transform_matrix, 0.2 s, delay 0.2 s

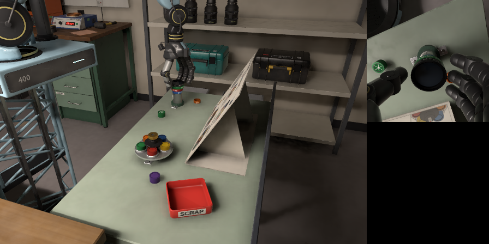R 358 500 114, 0 0 -100, 24 97 0, 67, tips 0 -46 176, 30 44 178, 0 44 179, -30 44 178. Camera 960 -489 553, -44 76 -49, 87 50 -1
matrix: -0.971 0.238 0.003 0.358 0.238 0.971 -0.005 0.500 -0.004 -0.004 -1.000 0.114; gripper: 0.067; thumb: 0.000 -0.046 0.176; index: 0.030 0.044 0.178; middle: 0.000 0.044 0.179; ring: -0.030 0.044 0.178

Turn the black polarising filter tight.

matrix: -0.802 -0.597 -0.002 0.360 -0.597 0.802 -0.008 0.500 0.006 -0.006 -1.000 0.114; middle: 0.000 0.045 0.178
